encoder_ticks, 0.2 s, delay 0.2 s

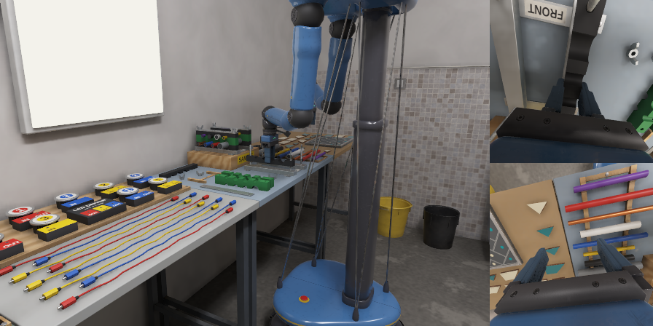R joints 49 8 105 0 -113 -49, 337 -513 182, 0 0 -100, 0 100 0, 94. L joints -41 -1 94 0 -93 41, 346 -15 62, 0 0 -100, 0 100 0, 30. Torso joints 805. Base. Camera -431 1504 456, 50 -83 -23, -86 -52 -1
2608,2136,3247,2048,761,1488,94,1582,2041,3114,2047,988,2514,30,805,0,0,2048

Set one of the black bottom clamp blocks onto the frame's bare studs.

2608,2137,3246,2048,761,1488,94,1582,2046,3059,2047,1037,2513,42,805,0,0,2048
